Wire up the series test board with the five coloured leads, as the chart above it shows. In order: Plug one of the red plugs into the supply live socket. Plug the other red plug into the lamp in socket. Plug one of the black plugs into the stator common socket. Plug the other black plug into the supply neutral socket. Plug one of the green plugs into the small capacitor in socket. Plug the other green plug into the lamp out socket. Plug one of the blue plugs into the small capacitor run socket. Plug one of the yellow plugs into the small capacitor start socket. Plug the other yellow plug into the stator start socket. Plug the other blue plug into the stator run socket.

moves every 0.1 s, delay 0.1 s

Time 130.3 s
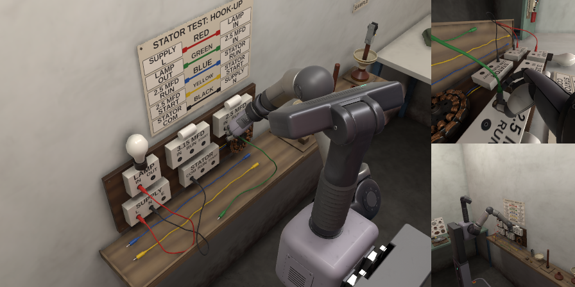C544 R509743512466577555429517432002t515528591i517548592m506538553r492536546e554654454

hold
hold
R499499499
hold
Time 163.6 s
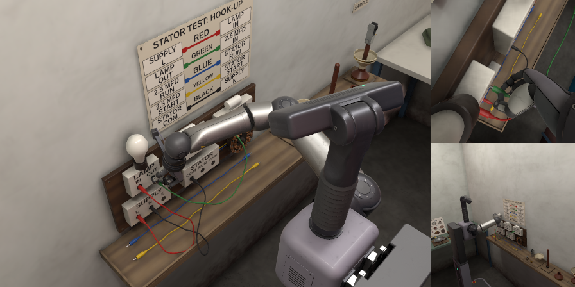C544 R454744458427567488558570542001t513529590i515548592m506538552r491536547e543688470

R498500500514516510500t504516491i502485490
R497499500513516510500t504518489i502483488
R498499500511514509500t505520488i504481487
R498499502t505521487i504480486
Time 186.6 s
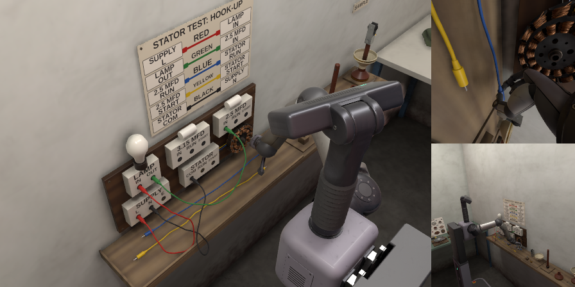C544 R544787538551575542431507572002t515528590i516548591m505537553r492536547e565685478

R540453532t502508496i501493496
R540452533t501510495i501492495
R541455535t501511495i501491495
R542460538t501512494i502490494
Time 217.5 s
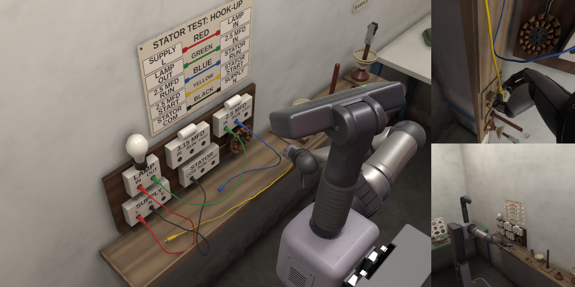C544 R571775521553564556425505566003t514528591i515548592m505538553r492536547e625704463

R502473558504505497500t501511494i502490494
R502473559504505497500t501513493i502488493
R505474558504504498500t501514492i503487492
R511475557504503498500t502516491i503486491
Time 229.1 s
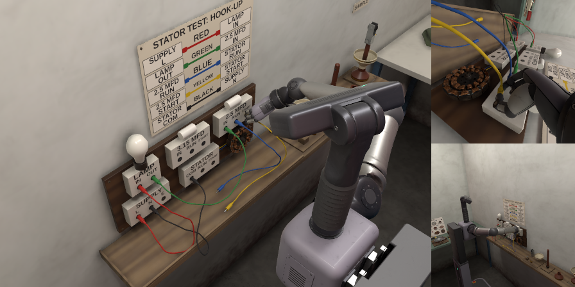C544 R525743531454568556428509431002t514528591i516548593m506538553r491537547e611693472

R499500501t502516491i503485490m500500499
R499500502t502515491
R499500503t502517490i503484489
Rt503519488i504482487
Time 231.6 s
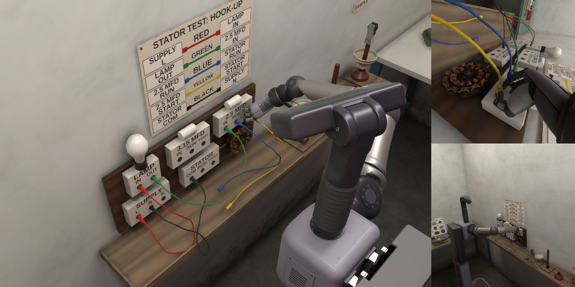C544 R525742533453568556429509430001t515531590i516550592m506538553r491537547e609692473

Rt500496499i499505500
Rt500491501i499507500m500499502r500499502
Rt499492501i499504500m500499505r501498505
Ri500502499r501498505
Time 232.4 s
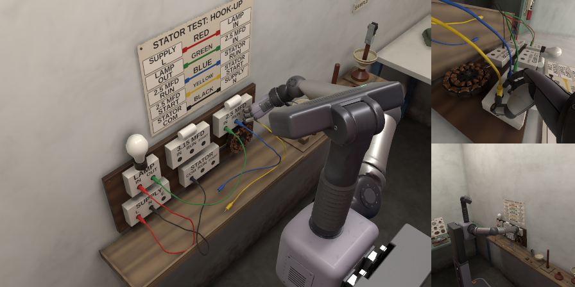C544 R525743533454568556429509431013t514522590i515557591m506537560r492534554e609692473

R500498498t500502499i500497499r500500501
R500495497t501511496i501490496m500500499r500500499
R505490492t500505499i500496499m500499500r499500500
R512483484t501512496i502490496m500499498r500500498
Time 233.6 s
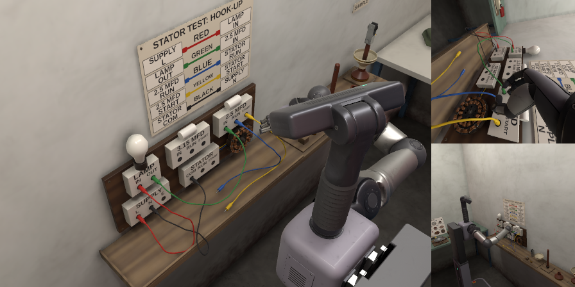C544 R538739503462586533414480452010t515524590i514556591m506537562r492534555e629718456

R498525469468519499500
R496527471469519498500
R494529473469519497500
R493531474469520496500
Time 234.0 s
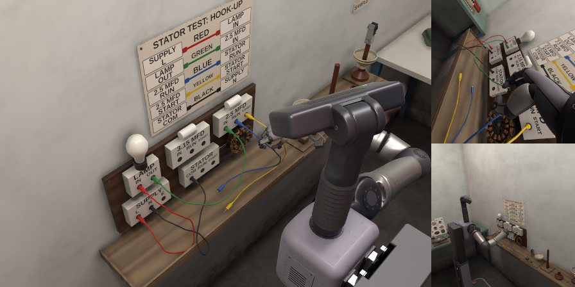C544 R537748493468594507406469482010t515524590i514556591m506537562r492534555e632721452

R491533476470521495500
R490534477470521494500
R488537479471521493500
R485540482471521492500
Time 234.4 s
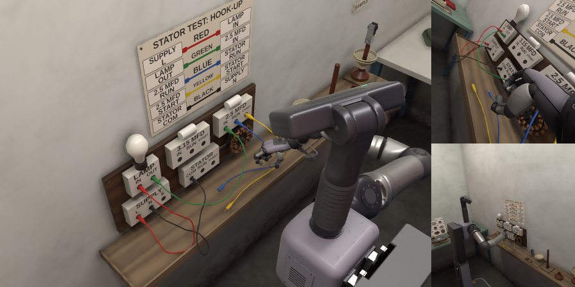C544 R535758485472595484404474512010t515524590i514556591m506537562r492534555e632720452

R480544485472521491500
R476548488472521491500
R472549494475521491500
R468548500479519491500
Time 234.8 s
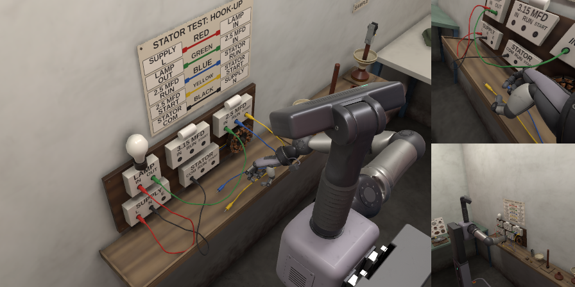C544 R527775479474586456410495544010t515524590i514556591m506537562r492534555e622707465

R465543505485515492500
R463536506490510494500
R467525506494506497500
R475516504
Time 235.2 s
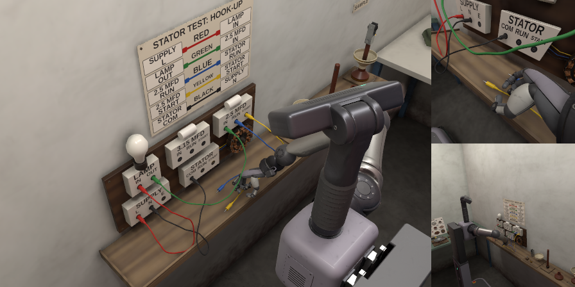C544 R517787480474581448417509555010t515524590i514556591m506537562r492534555e605702475

R484509503499502500500
hold
hold
hold
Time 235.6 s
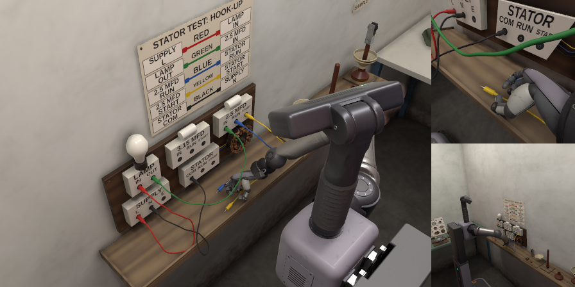C544 R512790481473581447418510557010t515524590i514556591m506537562r492534555e597705478

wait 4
R498500497t500502500i500498500
R496502496t501510496i502490496m500500498r500500498
R492506492t500504499i501496499m499500500r500500499
R488509490t501512495i502490495m500500498r500500498
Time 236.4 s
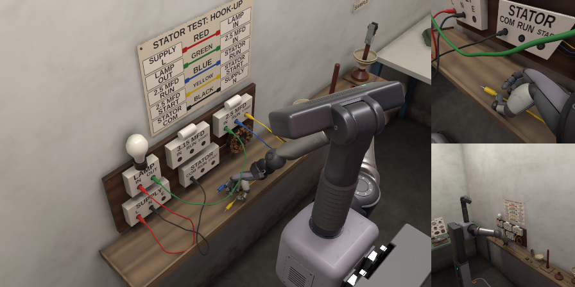C544 R511791481473581447418510557003t515528588i515551589m506537561r492534555e597705479

R488512490t499495503i499505503m500500501r500500501
R489514492
R493514496t499492503
R494511499m500500501
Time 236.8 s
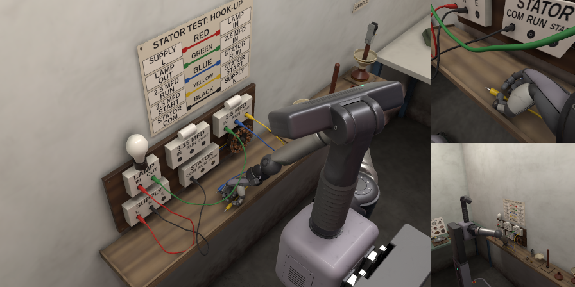C544 R508795478474581447418510557006t514527590i515553591m505537562r492534555e593707479

R496507501
R497504501
hold
hold
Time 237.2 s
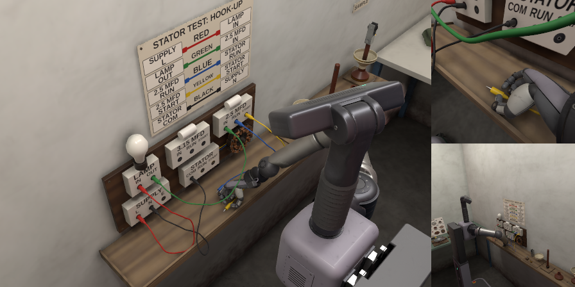C544 R506798478473581447418510557009t515525590i515554592m505537562r492534555e591710480

hold
R500502500i501495500
hold
R500503500i500495500
Ri500495500
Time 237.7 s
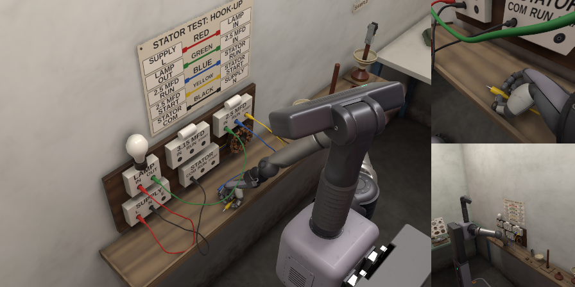C544 R506798479473581448418510557006t515525590i516550592m505537562r491533555e591711480

Ri500495500
Ri501495499
Ri500499499
Rt500505498i501496497m500500499r500501500
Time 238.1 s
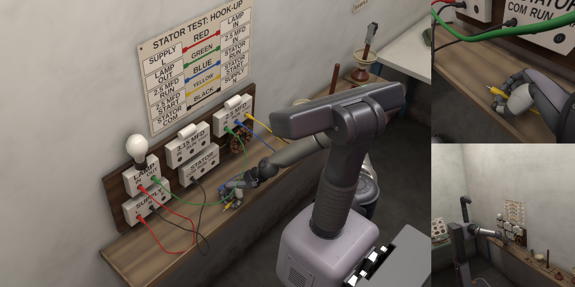C544 R506798479473581448418510557004t515525590i516546592m505537562r491533554e591711480

Rt501510496i502492494m500500497r500501498
Rt501513494i502489493
Ri501488493m500500497r500500498
Rt501514494m500500497r500500498
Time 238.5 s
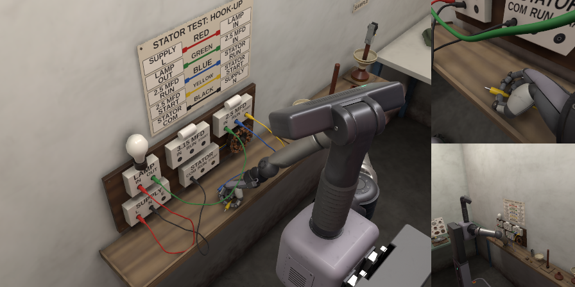C544 R506798479473581448418510557003t515526590i519546591m505537560r491534553e591711480

R501502498i501487492r500500498
Rm500500497r501500498
Rr501501498
hold
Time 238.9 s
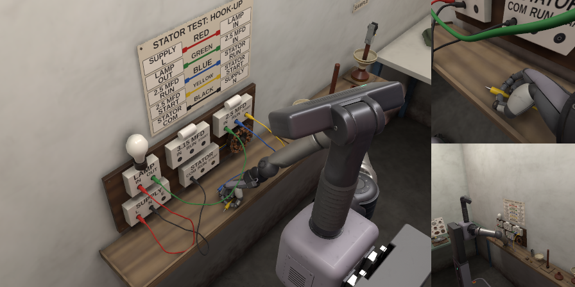C544 R506798479473581448418510557002t514527590i516546592m505537556r492534550e591711480

Rm500500498r500501498
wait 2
Rm500501498r500501499
hold
Rt502516492i503485490r500501499
R500499499t502517491i503484489
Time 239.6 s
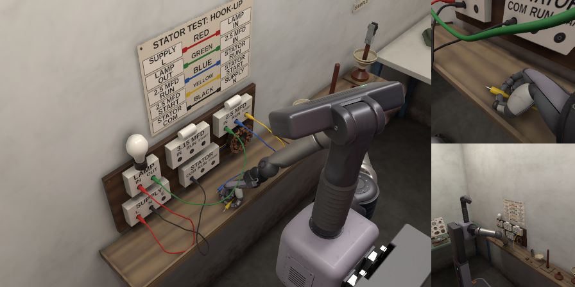C544 R506798479473581447418510557003t514527590i516546592m506538553r492536547e591711480

R502495498
R509486496499502499500
R518476493499504499500t502515492i503485490
R528467489499507499500t502510495i502489493
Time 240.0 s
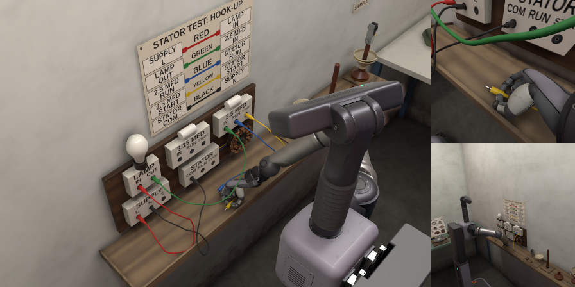C544 R508796478473581447419511558002t514527590i516546592m506538552r492536547e592709480

R535463485499510499500t501508497i501491495
R534460482499512499500t501510495i502490493
R529457481498514499500t501512494i502488492
R523454481498516499500t502514492i502486490
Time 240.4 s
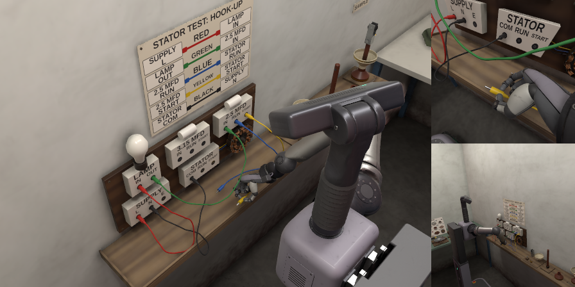C544 R518783474468580450426512567003t514527591i517546593m506538552r492536547e601695477

R511455485498521498500t502516492i502485489
R499457489498527498500t503517490i503483487
R485464495497531497500
R476471499497532497500
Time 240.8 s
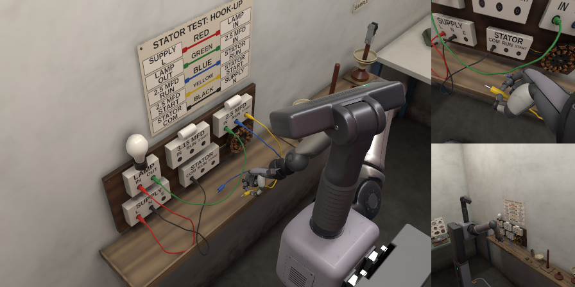C544 R520767469455580459450515585002t515527590i516545592m506538552r492536547e599671470

R469478503497532497500
R467483505497532497500
R468487507497533497500
R471491510497533497500
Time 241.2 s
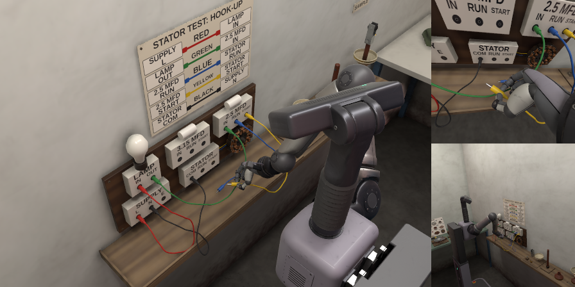C544 R510760472446580475486520597002t516527590i516545592m506538552r492536547e578659465

R476496513497533497500
R481500516497533498500
R487505520497533498500
R492510523497533498500
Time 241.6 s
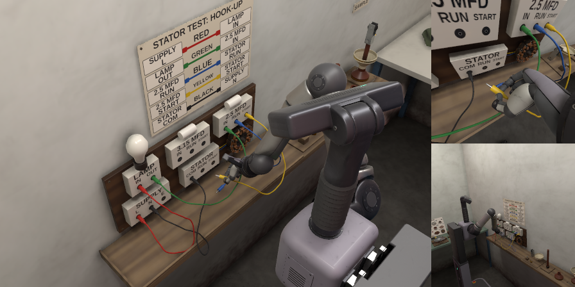C544 R503760477442581492519523595002t516527590i516545592m506538552r492536547e563656460

R497515527497533497500t501516491i504484488
R501519530497533497500t500515493i503486490
R502521531498530497500t500510495i502490493r500500499
R502522531498527498500t500508496i502491494
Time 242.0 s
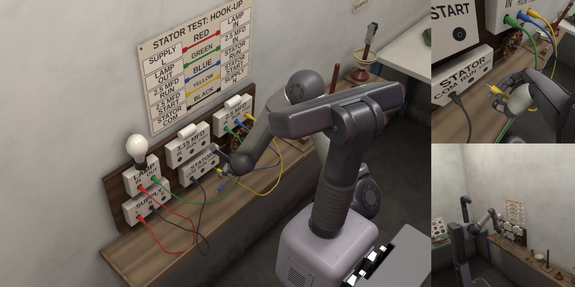C544 R502766488446583513558525577002t515527591i516545593m506538552r492536547e549660458

R501521527498520498500
R500519522499514499500
R500514515
R499509509500504500500
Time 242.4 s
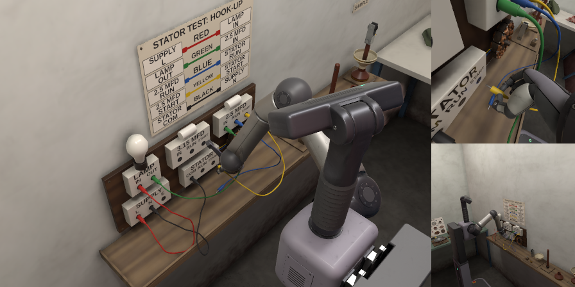C544 R502772497451584521572526565003t515527590i516545592m506538552r492536546e545666460

R499505504
hold
hold
R500499499
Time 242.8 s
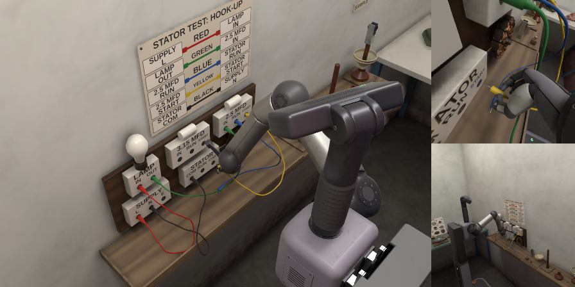C544 R502774498451584522573526563003t515527590i516545592m506538552r492536546e544669462

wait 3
R499500500500499500500t501510496i502490494r500500501
R498500502500497499500
R496501504499496499500
R495501505499495498500
R495501505499496499500
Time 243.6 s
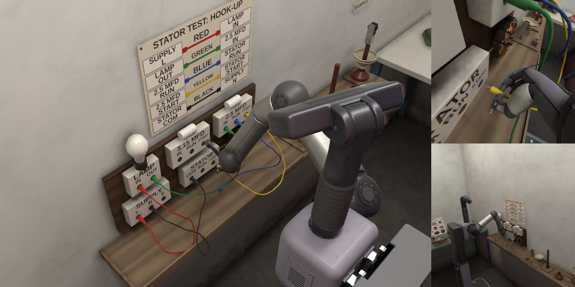C544 R501775499451585520571525565003t515527591i516545593m506538552r492536547e544670462

R496500504
R497500502
R498499501
hold
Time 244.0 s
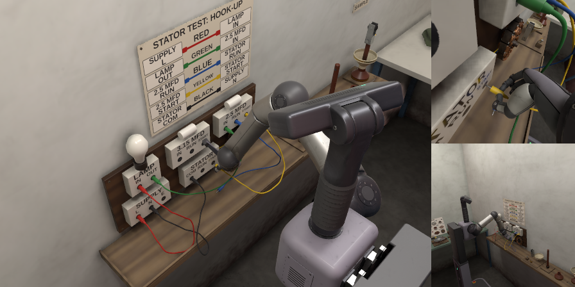C544 R500775501452586518570525567003t515527591i516545593m506538552r492536547e544671463

hold
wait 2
R499499500t501511495i502489493
hold
R497498501501501501500t501512495
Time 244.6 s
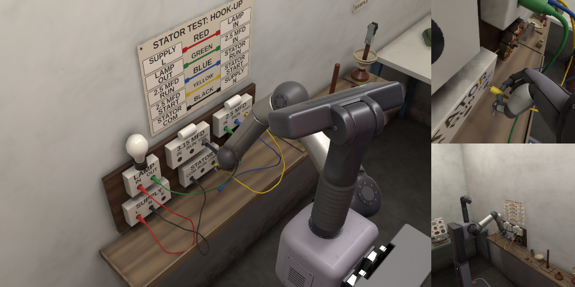C544 R500775501451585518570525567003t514527591i516545593m506538552r492536547e544671463

R497498502503502502500
R496498502507505507500t502513494i503487492
R497499501512508511500t502515493i503485490
R497500501515510514500t503517491i504484488
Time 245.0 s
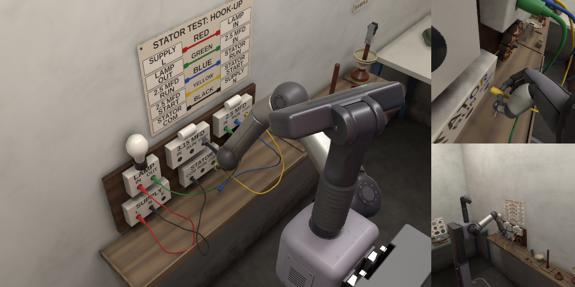C544 R499774502450584522571525566002t513527591i515546593m506538552r492536547e543671462

R496501501515510514500t504519489i505482486
R495500501511507510500t505520488i505480484
R495499502t505522486i505479482
R495499503503501502500
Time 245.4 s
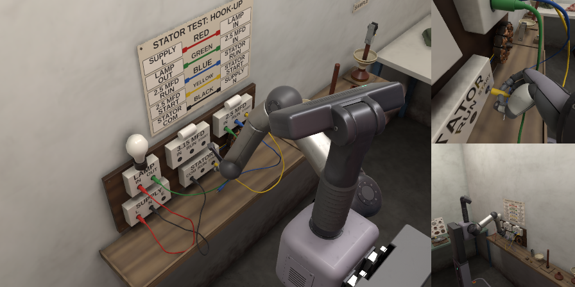C544 R499774502441570541574526562002t512527590i515546593m506538552r492536547e539674461

R496499502
hold
hold
hold
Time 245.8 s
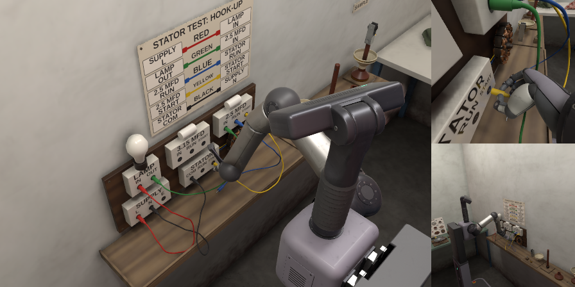C544 R498774503441569542574525562002t513528591i516546593m506538552r492536547e539674461

R497498501t506529478i507473472
R496497502t507530476i508472470
R493497504t507530475i508472469
R492498505t507530474i508471468
R491498506t508529475i509470468
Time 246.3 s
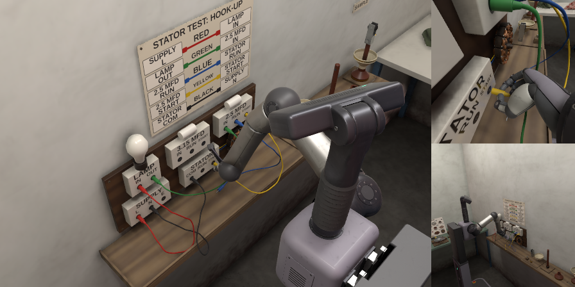C544 R498774503441569542574526562001t512529590i515548594m506538552r492536547e539674461

R491499506
R492499506t509527477
hold
R493499506
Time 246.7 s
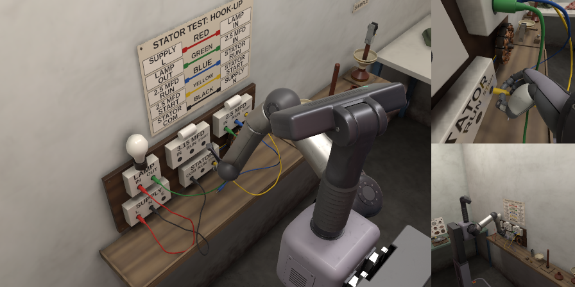C544 R497774503441569542574526562000t510531589i515549594m506538552r492536547e538674461

hold
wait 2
R493499505
R492499504
hold
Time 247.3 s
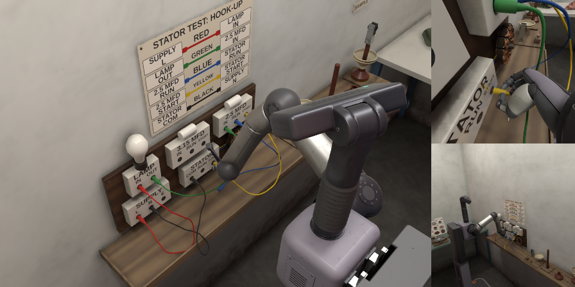C544 R497774503441569542574526562000t510532589i515550594m506538552r492536547e538674461

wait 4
R492499505
hold
R491499505
R490499505
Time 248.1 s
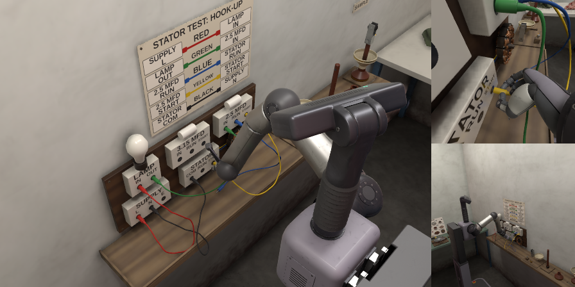C544 R497774503441569542574526562000t511532589i515550594m506538552r492536547e538674461

R489499505
R491500504
R493500504
R494500505
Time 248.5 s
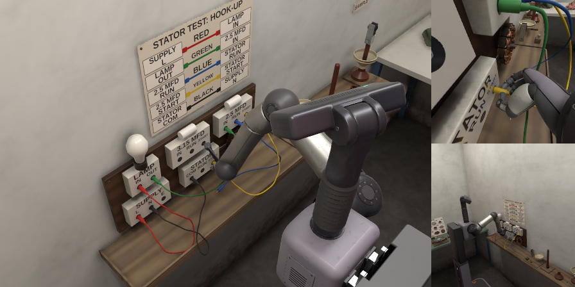C544 R496774503441569542574526562000t511533589i515551594m506538552r492536547e538675461

hold
R494499505
R493498505
hold
R493499504
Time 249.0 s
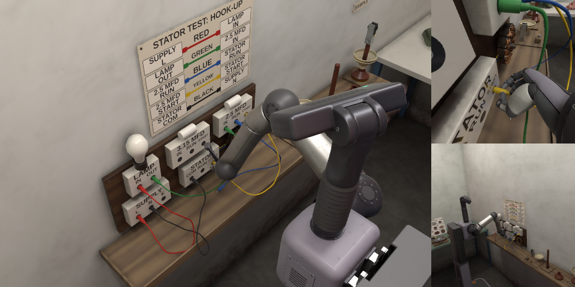C544 R496774503441569542574526562000t511533589i515551594m506538552r492536547e538674461

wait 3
R497499501t508523482i508470473m500500501
R501499498t506513493i505480486m500499504r500499503
R502499497t504496501i501499496m500500505r500498506
Rt503489502i500507498m500498507r500499506
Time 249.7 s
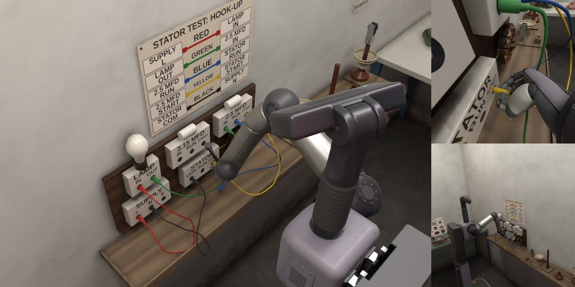C544 R496774503441569542574526562000t511532589i515550594m506538554r492536548e538674461

Rt502488502i499508498m500499506r500499506
R500499498t501491501i499508500m500500505r500499506
Rt500497500i499503500r500499505
Rt500501499i500500501r500500504
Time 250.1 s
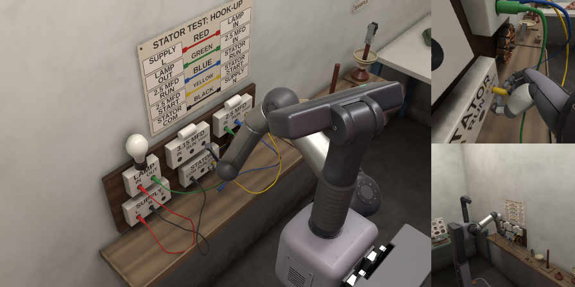C544 R496773503441569542574526562013t514521591i514557591m506536561r492534555e538674461

Ri500499500
Ri500499500
hold
Rr499501500
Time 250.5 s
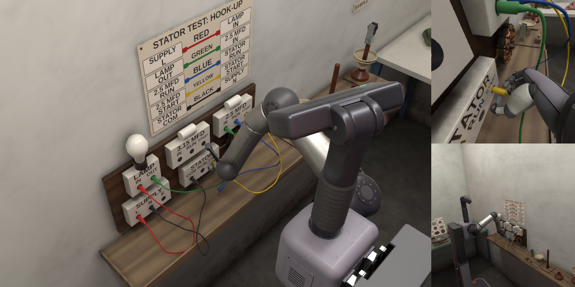C544 R496773503441569542574525562013t514522590i514558592m506537562r492533557e538674461

Rm499500501
hold
Rr500501500
hold
Rr500501500
hold
R501498500t500502499i500497499m501500500r500500499
R502496499t501509497i502491496m501500498r500500498
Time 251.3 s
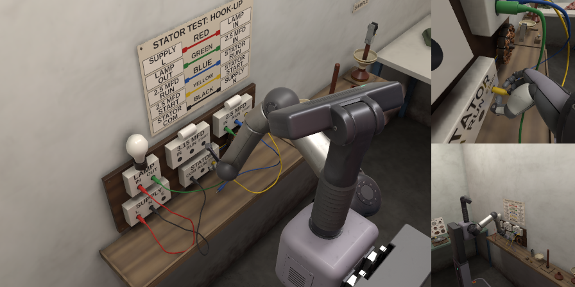C544 R496773503441569542574525562013t514522590i514557592m505537562r491534556e538674461

R507490491t502517493i503484492m500500497r500500498
R515482477501499500500t502519491i503483491m500500497r500500498
R528477463501493499500t499493503i498506504m500500502r501499501
R541476455502485498500t499489504i498511506m500500502
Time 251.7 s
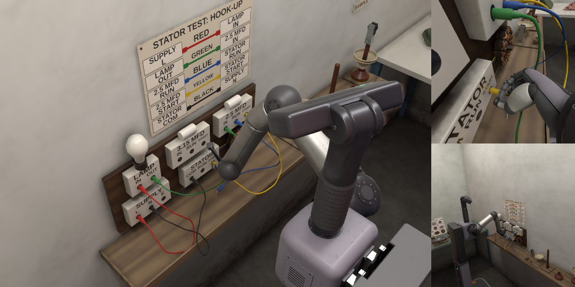C544 R499770499441569542573525563000t516535586i517545586m505537560r491534554e541668459

R549482460503477497500t499489504m500500502
R550491472504470496500m500500501r500500501
R544500487504466495500
R534508498505464495500
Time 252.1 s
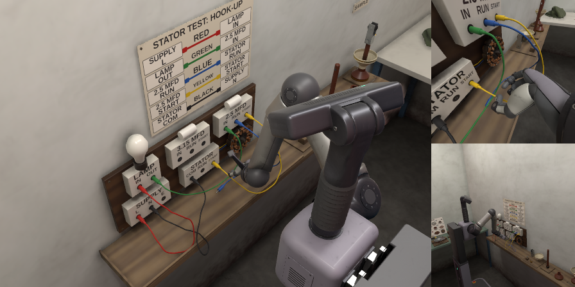C544 R515764487434570527555520581010t515524590i515556592m505536562r492533555e553660460

R523514506505464495500
R515519512505464495500
R509523517505463495500
R504526521505463495500
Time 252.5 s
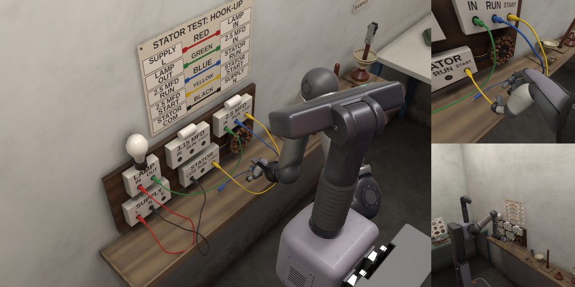C544 R523768488431572506522514597010t515524590i515556592m505536562r492534556e562663466

R497529521505463494500e518528520
R487531521505464494500e509531518
R477532518505467494500
R469530514504473496500
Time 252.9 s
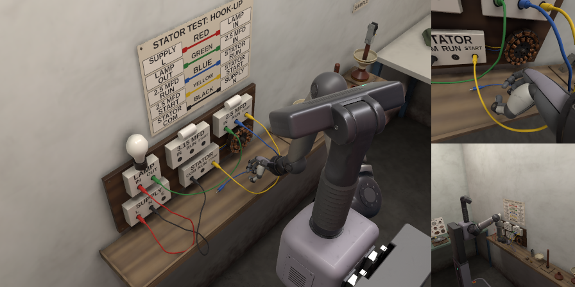C544 R523778494439577481480508598010t515524590i515556592m505536562r492534556e569672473

R465526509503479497500
R463522504502485498500
R466517501502490498500
R474512500501494499500
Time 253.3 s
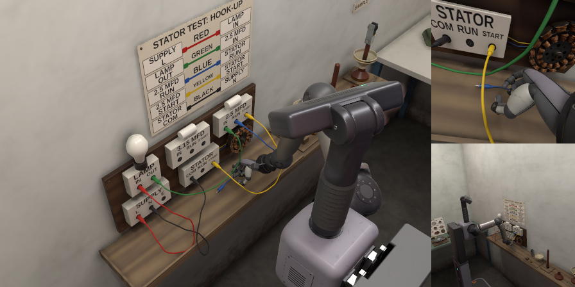C544 R512788498449580468454506589010t515524590i515556592m505536562r492534556e566683477

R483507499501496500500
hold
hold
hold
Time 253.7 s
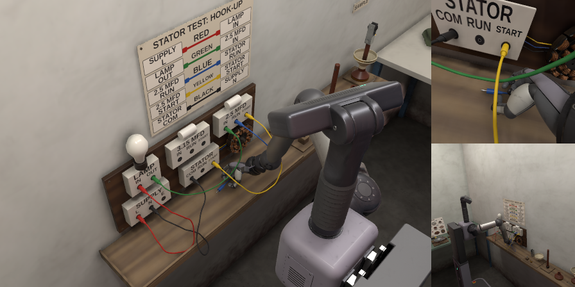C544 R505792498452581466449505586010t515524590i515556592m505536562r492534556e561688477

hold
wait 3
R497500499500499500500t500502499i500497499
R494502499500497500500t500508497i501492496m500500498r500500498
R490507499500494500500t500504499i500496499m500500499r500500499
